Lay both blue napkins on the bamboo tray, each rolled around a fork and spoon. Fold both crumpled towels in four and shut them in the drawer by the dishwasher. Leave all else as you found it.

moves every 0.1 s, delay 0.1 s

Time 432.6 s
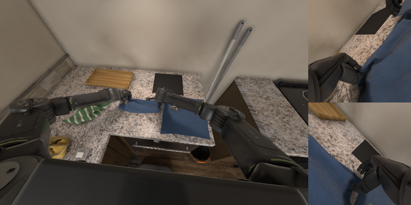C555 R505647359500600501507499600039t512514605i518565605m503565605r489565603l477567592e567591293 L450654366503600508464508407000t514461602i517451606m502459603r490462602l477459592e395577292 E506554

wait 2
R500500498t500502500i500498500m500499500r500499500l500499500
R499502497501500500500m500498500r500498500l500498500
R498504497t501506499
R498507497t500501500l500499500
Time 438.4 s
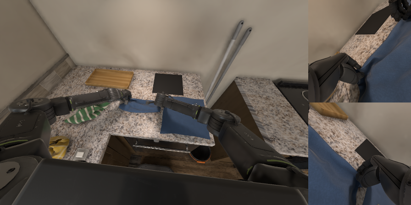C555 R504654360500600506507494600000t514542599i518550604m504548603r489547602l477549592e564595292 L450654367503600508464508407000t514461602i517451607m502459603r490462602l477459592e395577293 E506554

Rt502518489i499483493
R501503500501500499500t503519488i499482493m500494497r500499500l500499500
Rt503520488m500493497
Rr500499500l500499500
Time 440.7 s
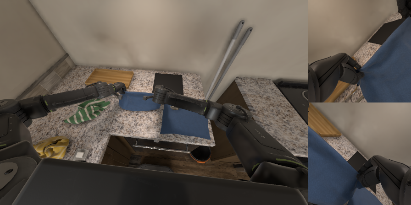C555 R502628357501598521503479598000t511542600i514551605m502547604r489544602l477545592e571588293 L446628362506598521473522406000t514461602i517451607m502459603r490462602l477459592e383568283 E506554

R498461498510498500500e508454519 L496461497510497497500t503473483
R499461500509499500500e507441522 L497461500509498497500
R500461502509499500500e504442519 L497461502509499498500i499525488
R501461504509500500500e502448514 L498461504509499498500
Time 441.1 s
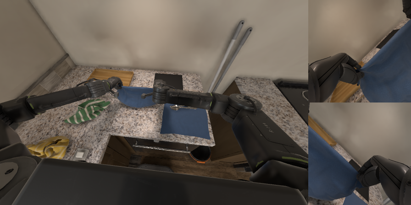C555 R501615356500594533501467594000t511542600i514551605m502547604r489544602l477545592e574576298 L444615362508594532478533408000t514461602i517451607m502459603r490462602l477459592e379565278 E506554

R501461506509499500500e499457510 L498460506509499498500
R501460508509499500500e501465506 L499461508509499498500l500501500
R501461510509499500500e499473504 L500461510509499498500
R502460512509500500500 L500461512510499498500
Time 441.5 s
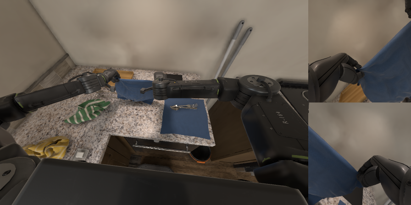C555 R501602359500590543500457590000t511542600i514551605m502547604r489544602l477545592e575561302 L444602364510590541479543412000t515461602i518451607m502459603r490462602l477460592e378562276 E506554

R503461514510500500500 L500461514510499498500
R503462515510500500500 L500461516510499498500
R503465515509500500500 L501464516509500498500
R503468515508500500500e499486501 L501468515508500498500
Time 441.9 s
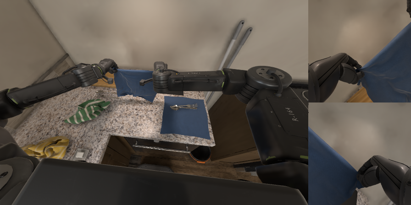C555 R501589364500585552500448585000t512542600i514551605m502547604r489544602l477545592e575554303 L443589369511585551481552417000t515461602i518451607m502460603r490462602l477460592e378560277 E506554

R503474512507500500500 L501475512507500498500e503494507
R503481509505500500500 L501481509e503496506
R502489505 Le502498504
R502494502502500500500 L501494502502500500500
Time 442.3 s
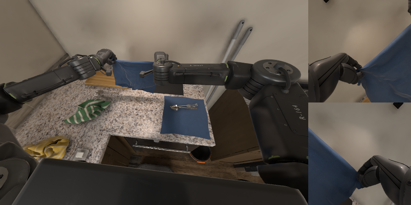C555 R501579369500581559500441581000t512542600i514551605m502547604r489544602l477545592e575550303 L444579374513581558483559421000t515461602i518451607m502460603r490462602l477460592e379558278 E506554

hold
hold
hold
hold
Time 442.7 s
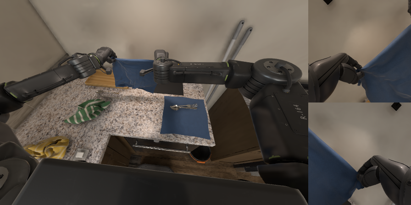C555 R501578370500580560500440580000t512542600i514551605m502547604r489544602l477545592e575549303 L444578375513580559483561422000t515461602i518451607m502460603r490462602l477460592e379559279 E506554

hold
hold
hold
hold
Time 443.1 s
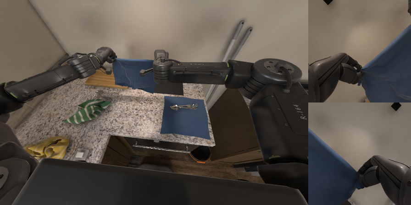C555 R501578370500580560500440580000t512542600i514551605m502547604r489544602l477545592e575549303 L444578375513579559483561422000t515461602i518451607m502460603r490462602l477460592e379559279 E506554

hold
hold
hold
hold
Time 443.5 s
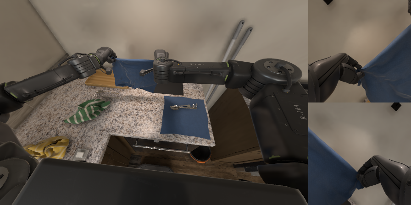C555 R501578370500580560500440580000t512542600i514551605m502547604r489544602l477545592e575549303 L444578375513579559483561422000t515461602i518451607m502460603r490462602l477460592e379559279 E506554

hold
hold
hold
hold
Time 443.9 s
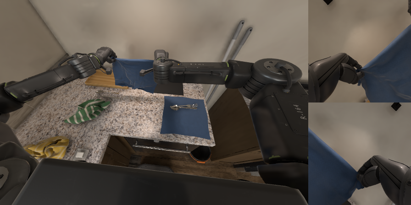C555 R501578370500580560500440580000t512542600i514551605m502547604r489544602l477545592e575549303 L444578375513579559483561422000t515461602i518451607m502460603r490462602l477460592e379559279 E506554

hold
hold
hold
hold
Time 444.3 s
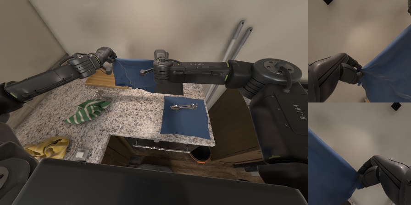C555 R501578370500580560500440580000t512542600i514551605m502547604r489544602l477545592e575549303 L444578375513579559483561422000t515461602i518451607m502460603r490462602l477460592e379559279 E506554

hold
hold
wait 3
R502507504499500500500 L502506503499500500500
R502514509 L503513509498500500500
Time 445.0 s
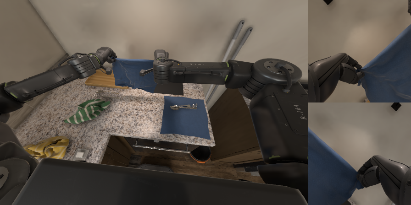C555 R501578370500580560500440580000t512542600i514551605m502547604r489544602l477545592e575549303 L444578375513579559483561422000t515461602i518451607m502460603r490462602l477460592e379559279 E506554

R502524515497500501500 L505523514497500501500
R502530516496500501500 L506530516496500501500
R501534510495500501500 L505533510495500501500
R501534501495500500500e494515501 L503532501494500501500
